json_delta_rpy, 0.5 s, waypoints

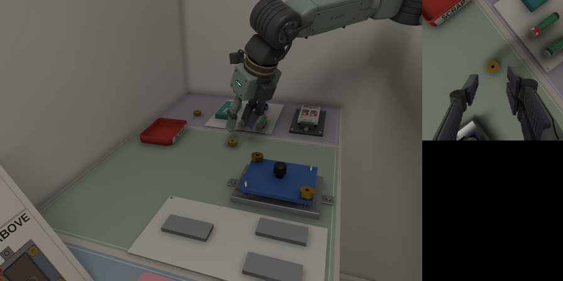R 771 -147 898, 27 -29 -92, -74 -68 0, 42. Camera 709 532 1204, 17 -87 -46, -98 -18 -3

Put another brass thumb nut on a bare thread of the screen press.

{"arm": {"position": {"x": 19.0, "y": -21.3, "z": -50.6}, "rotation": {"roll": -0.4, "pitch": -0.1, "yaw": 1.0}}}
